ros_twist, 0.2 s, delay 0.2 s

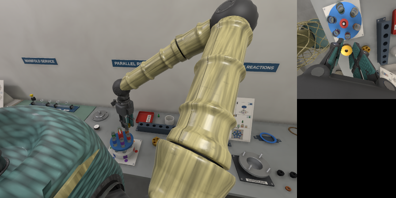R 534 80 254, -1 -1 -100, 91 -42 0, 26. Base. Camera 24 -238 789, 79 29 -54, 32 -95 -4

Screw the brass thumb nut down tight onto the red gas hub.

twist: {linear: {x: -0.003, y: 0.062, z: -0.007}, angular: {x: 0.00, y: 0.00, z: 0.00}}
gripper: {position: 0.014}
cmd_vel: {linear: {x: 0.000, y: 0.000}, angular: {z: 0.00}}
